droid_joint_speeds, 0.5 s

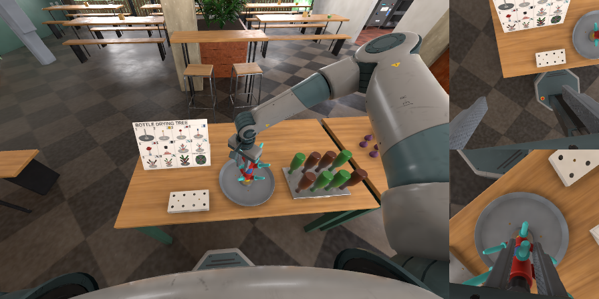R joints 102 24 -126 119 -98 61 -41, 505 -113 241, 5 -5 -100, 71 71 0, 30. L joints -8 138 32 102 140 -94 32, 448 359 723, 0 0 -100, 0 -100 0, 128. Torso joints 879. Base. Camera 133 -4 819, 64 -5 -77, -7 -100 0

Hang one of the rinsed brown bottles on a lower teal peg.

[0.20, 0.19, 0.09, 0.10, 0.27, 0.05, -0.19, 0.77, 0.00, 0.00, 0.00, 0.00, 0.00, 0.00, 0.00, 0.00, -0.001, 0.000, 0.000, 0.000]
